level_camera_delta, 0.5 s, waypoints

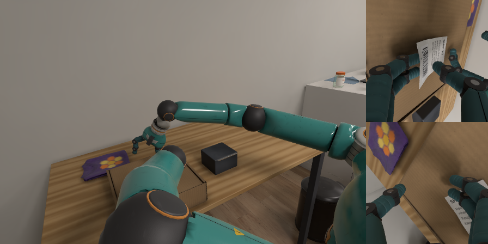R -190 430 694, -51 84 18, 79 54 -29, 66, tips 0 -42 146, 12 42 147, -12 41 147. L -121 441 573, -29 71 64, -29 -71 64, 16, tips 0 17 145, 12 -16 147, -12 -16 147. Base. Camera 1362, -3 39 92, 100 9 0

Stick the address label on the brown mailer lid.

R504499480497496491501t500500500i500500500m500500500 L500503500495500498500t500499500i500500499m500500500 B500500500
